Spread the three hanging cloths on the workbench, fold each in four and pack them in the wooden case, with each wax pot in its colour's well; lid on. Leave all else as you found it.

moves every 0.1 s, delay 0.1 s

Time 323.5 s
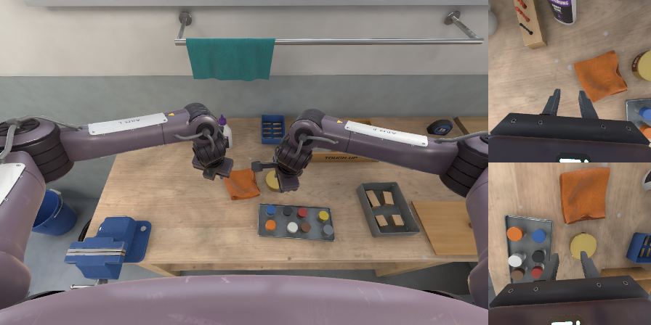C556 R526662340498599516484484597042e593575301 L474659349493596529593517467036e413570304 E500556

R476508500498499499500 L483488504509514507500
R478506500 L484488504509514507500
R480506499499500500500e478502508 L485487504509514506500
R482507499498500500500 L486488503509514506500
R483506499498500500500 L488488504509514507500
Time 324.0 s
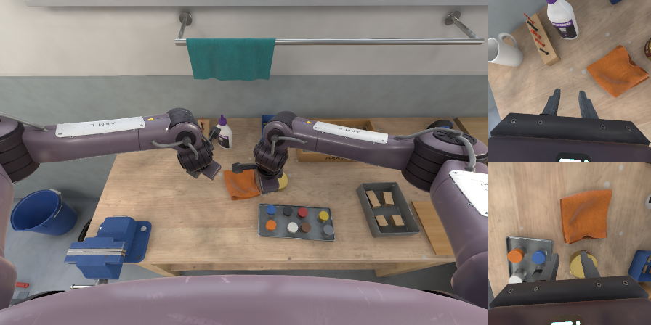C556 R515667340498599512483488598042e581577305 L467653351492589545580533449036e404565299 E500556

R485506499498500500500 L489488505509514507500
R487506500498499500500 L491488504509514506500
R489506499498499500500 L492488504509514506500e484487490
R491505498498500500500 L493487504509514507500
R494505498 L495486505511511508500
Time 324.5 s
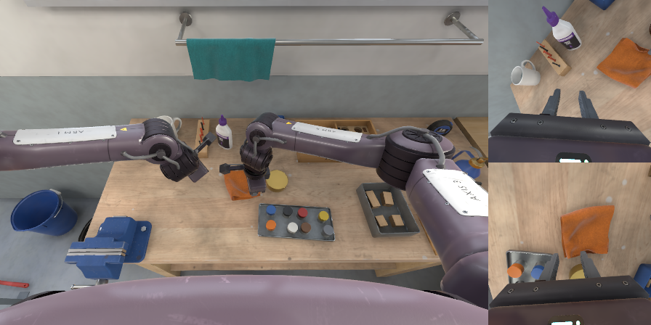C556 R508670340499600508482492598042e573579307 L461646354495579561559552438036e395558293 E500556

R495505499499500500500 L496486505512509509500
R496505500 L496486505513508510500
R496505500 L496486506514507510500
R496505499500500500500 L496485506514506509500
R496504499 L497485506514506509500
